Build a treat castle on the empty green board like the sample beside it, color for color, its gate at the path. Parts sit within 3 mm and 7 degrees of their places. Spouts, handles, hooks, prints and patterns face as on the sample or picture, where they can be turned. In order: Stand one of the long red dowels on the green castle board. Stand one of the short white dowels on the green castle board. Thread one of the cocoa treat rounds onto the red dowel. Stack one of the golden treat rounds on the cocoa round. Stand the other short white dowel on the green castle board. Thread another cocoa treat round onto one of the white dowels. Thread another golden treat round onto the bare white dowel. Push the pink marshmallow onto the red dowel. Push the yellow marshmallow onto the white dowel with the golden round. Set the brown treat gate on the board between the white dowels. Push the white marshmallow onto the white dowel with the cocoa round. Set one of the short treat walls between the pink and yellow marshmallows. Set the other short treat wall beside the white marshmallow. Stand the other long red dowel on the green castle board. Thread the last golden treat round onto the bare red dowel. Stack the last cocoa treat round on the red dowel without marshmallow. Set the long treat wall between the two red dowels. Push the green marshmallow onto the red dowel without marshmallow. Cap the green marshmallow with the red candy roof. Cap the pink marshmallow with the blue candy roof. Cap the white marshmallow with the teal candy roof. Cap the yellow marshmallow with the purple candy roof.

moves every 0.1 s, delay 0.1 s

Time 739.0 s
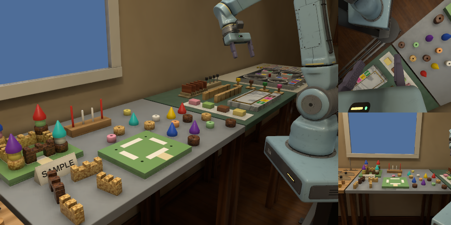C519 R567539532519586453407501464072e612469498

R446508498493518499500
R445508498493518499500
R445508498493518500500
R445508498493518501500
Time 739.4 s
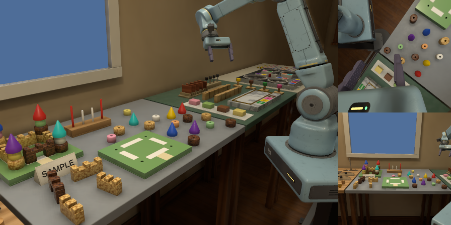C519 R543542530507580441401501489072e600475508

R446507498493518501500
R445507499493518501500
R444508499493519502500
R445508499493518502500
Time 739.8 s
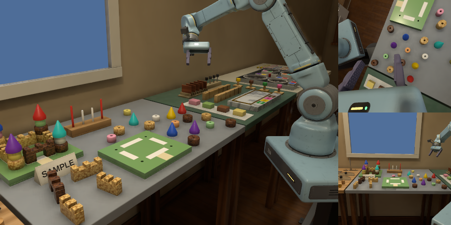C519 R516546529487572432402501519072e584485515

R445507500494518503500
R443508501494519504500
R444508500494519504500
R444508501494518504500
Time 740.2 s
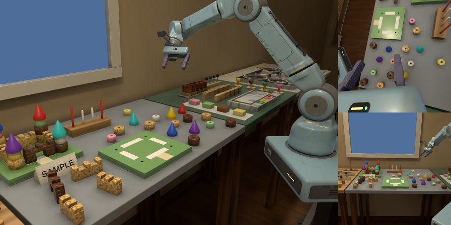C519 R492549528467564431410501544072e572494517

R446508502494518504500
R454508502496516504500
R464507502497512504500
R478506502499508503500
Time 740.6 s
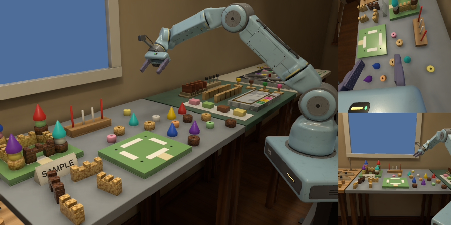C519 R473552527451558435421501561072e564500516

R489506503500505502500
hold
hold
hold
